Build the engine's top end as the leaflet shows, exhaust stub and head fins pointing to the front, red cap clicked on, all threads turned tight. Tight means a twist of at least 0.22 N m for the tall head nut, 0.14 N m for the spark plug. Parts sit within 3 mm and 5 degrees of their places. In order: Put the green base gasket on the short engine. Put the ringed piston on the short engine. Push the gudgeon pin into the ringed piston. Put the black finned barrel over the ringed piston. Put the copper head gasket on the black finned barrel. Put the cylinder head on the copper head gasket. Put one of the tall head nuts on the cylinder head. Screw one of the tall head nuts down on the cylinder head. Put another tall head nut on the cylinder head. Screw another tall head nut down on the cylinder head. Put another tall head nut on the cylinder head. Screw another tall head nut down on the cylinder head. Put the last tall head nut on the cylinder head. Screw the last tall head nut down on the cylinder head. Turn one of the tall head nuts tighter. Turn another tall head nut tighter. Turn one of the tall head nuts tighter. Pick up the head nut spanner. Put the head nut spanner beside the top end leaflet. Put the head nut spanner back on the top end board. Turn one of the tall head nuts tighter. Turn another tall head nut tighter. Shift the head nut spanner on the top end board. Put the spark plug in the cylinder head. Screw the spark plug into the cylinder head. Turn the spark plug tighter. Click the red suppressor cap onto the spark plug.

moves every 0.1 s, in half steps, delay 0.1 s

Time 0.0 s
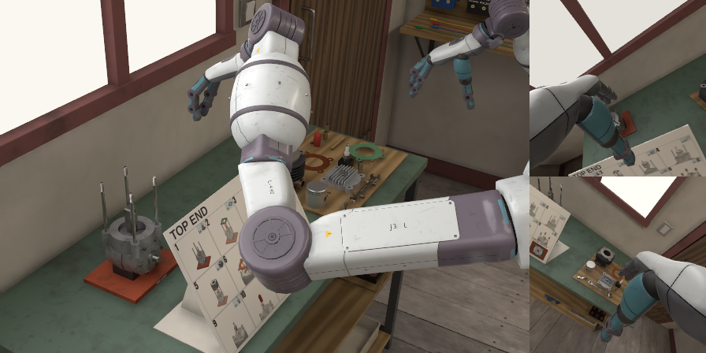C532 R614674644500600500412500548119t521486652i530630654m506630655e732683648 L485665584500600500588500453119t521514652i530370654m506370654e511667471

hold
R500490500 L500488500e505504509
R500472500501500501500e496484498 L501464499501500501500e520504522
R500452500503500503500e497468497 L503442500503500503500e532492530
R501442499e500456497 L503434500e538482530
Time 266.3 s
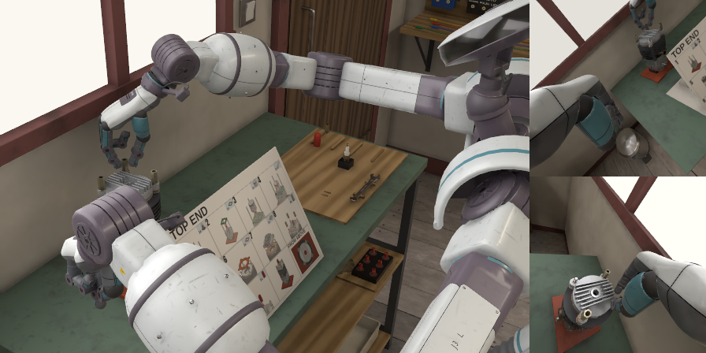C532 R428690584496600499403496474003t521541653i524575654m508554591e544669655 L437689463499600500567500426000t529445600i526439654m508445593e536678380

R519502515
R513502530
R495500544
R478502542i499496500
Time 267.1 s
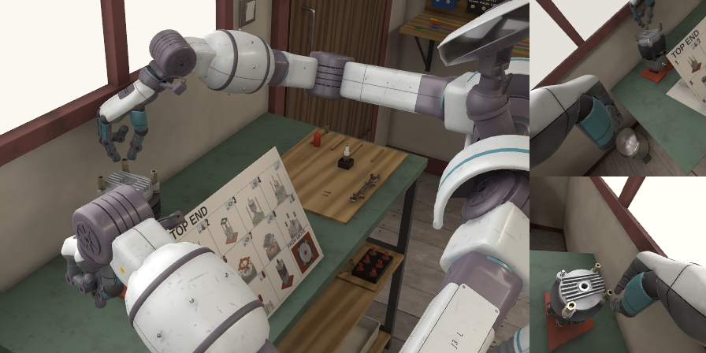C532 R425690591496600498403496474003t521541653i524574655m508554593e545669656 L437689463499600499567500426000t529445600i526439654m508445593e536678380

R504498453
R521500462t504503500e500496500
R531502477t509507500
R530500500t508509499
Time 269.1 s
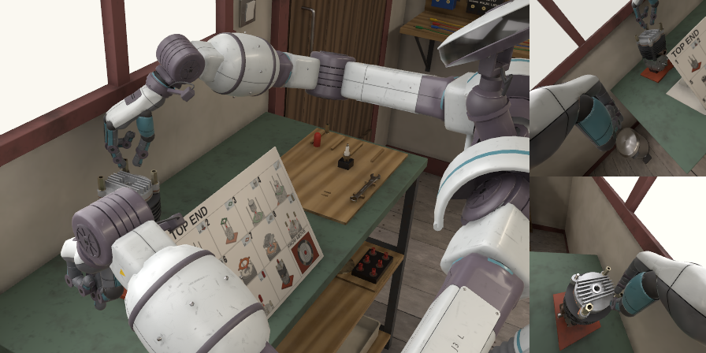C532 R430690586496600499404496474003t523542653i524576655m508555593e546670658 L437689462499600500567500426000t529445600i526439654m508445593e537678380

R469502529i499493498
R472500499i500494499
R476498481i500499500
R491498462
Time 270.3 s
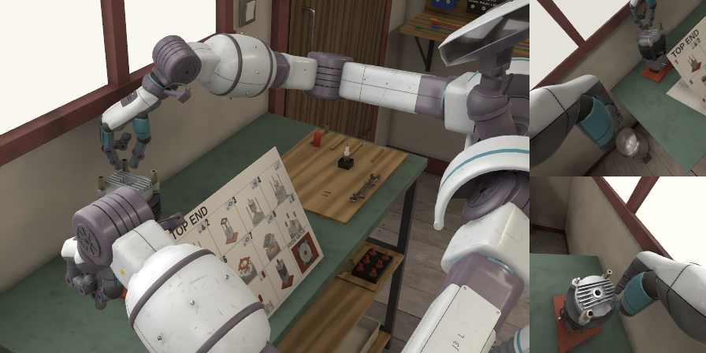C532 R428690583496600499403496474001t523543653i524574655m508555593e544669655 L437689463500600500567500426000t529445600i526439654m508445593e537678380

hold
R506500503
R513500512
R511502526
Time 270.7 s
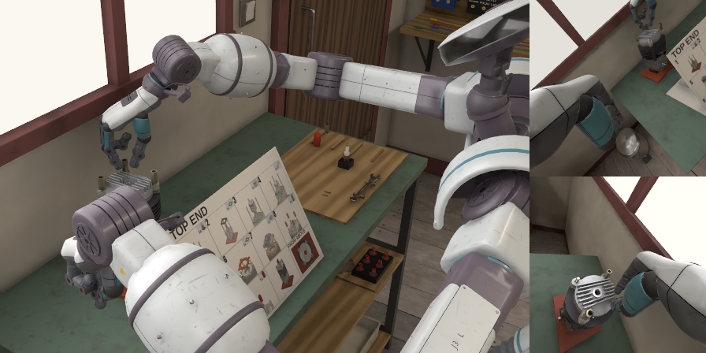C532 R429690583496600499403496474003t521541653i524574655m508555593e545669656 L437689463499600500567500426000t529445600i526439654m508445593e537678380

R499502543
R486502546
R472502540
R470502516i500493498
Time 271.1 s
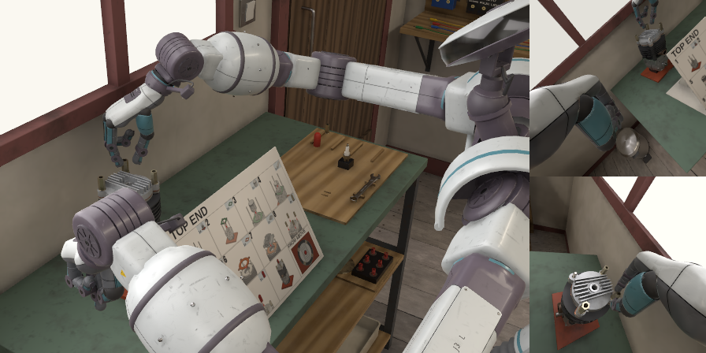C532 R429690588496600499404496474006t521541653i524581656m508555593e547670658 L437689462499600500567500426000t529445600i526439654m508445593e537678380

R471500490
R481498470i500499500
R499498453i500501500
R515500457e494496495
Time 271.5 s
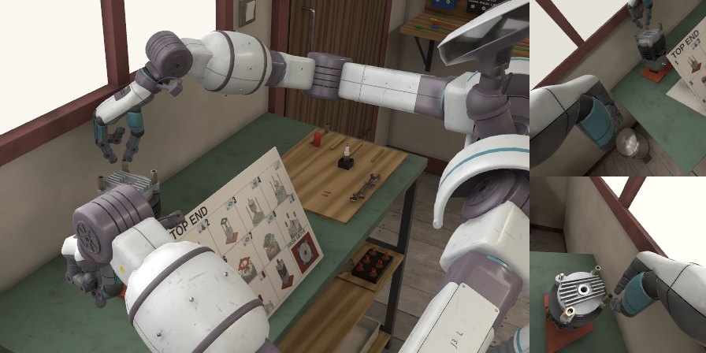C532 R424690589497600499403496474003t520541653i524574655m508555593e544669654 L437689463500600499567500426000t529445600i526439654m508445593e536678380

R528502472t508505500i500501500
R532500488t511508499
R527500508t506506499
R517502526t501501499
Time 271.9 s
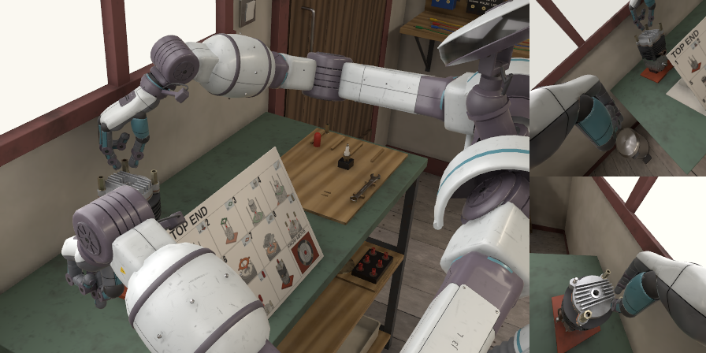C532 R428690583496600499403496474004t522541654i524575655m508555593e544669655 L437689463499600500567500426000t529445600i526439654m508445593e536678380

R501502544t498499500
R485502543
R471502538i499496499
R470502513i500493498
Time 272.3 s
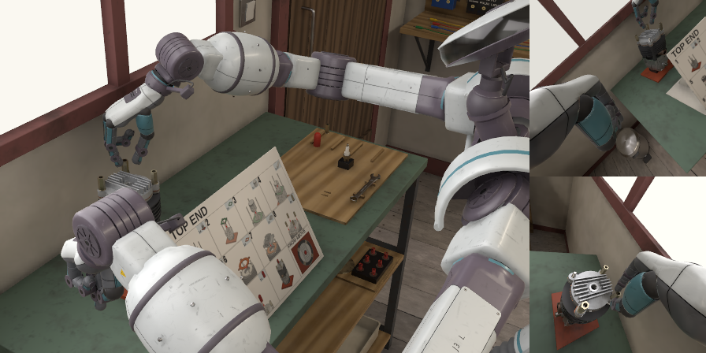C532 R429690589496600499404496474006t522542653i524581656m508555593e547670658 L437689462499600500567500426000t529445600i526439654m508445593e537678380

R474498490
R483498471i500500501
R499498456i500501501e486492485
R515500457
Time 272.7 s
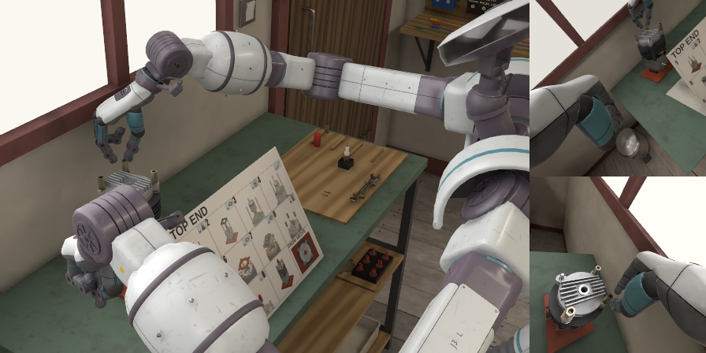C532 R424690589496600499403496474004t520540653i524574654m508555593e544669655 L437689463500600499567500426000t529445600i526439654m508445593e536678380

R527500470t507504500
R532502488t510507500
R527502508t506506500
R517502526t501501500
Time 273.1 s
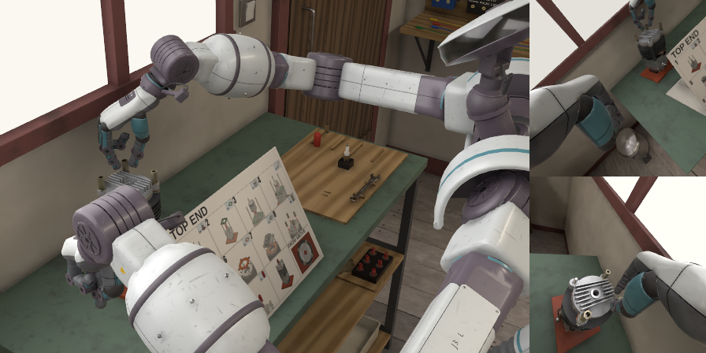C532 R428690584496600499403496474004t521540653i524575655m508555593e544669655 L437689463500600500567500426000t529445600i526439654m508445593e537678380

R501502544t499500500
R485502543t498499500
R472502537
R470500513i500493498
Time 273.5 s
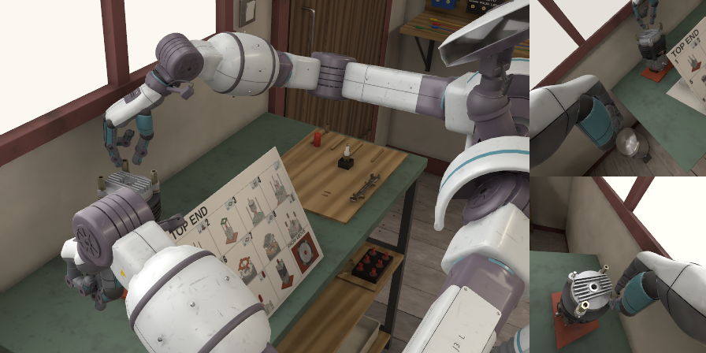C532 R429690589496600499404496474005t522542653i524581656m508555593e547670658 L437689462499600500567500426000t529445600i526439654m508445593e537678380

R473498492
R483498471i500499500e482490481
R499500456i500501501
R515500457i500501500
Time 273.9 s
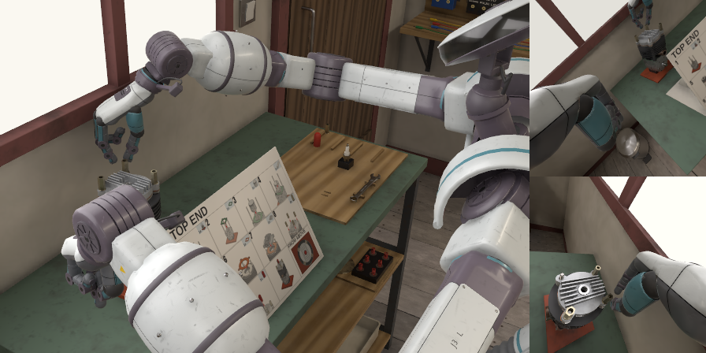C532 R424691589497600499403496474003t520541654i524574655m508555593e544669655 L437689463500600499567500426000t529445600i526439654m508445593e536678380

R528500469
R530500487t510507499
R526500507t506506498
R517502526t501501499
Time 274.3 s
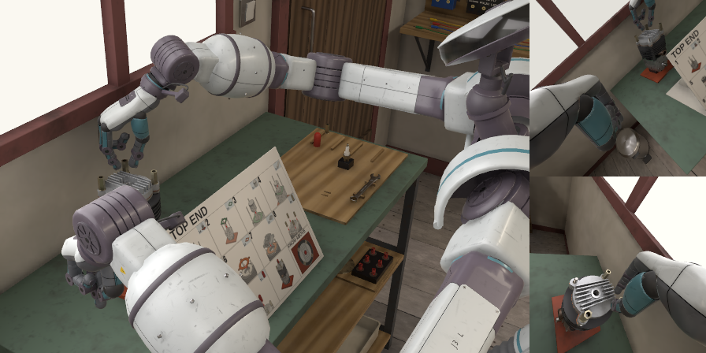C532 R428691583496600499403496474004t521540654i524575655m508555593e544669655 L437689463499600500567500426000t529445600i526439654m508445593e536678380

R502502545t499499500
R487502545
R472502537
R470502513i500493499
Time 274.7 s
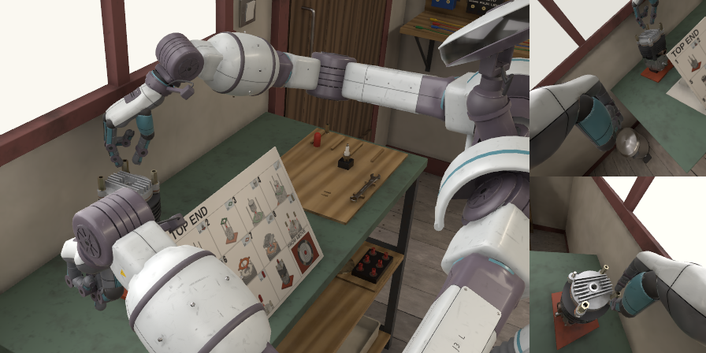C532 R429690589496600499404496474006t522541653i524581656m508555593e547670658 L437689462499600500567500426000t529445600i526439654m508445593e537678380

R471500490t499500500e480488480
R483498471i500499500
R499498456
R515500457i500501500
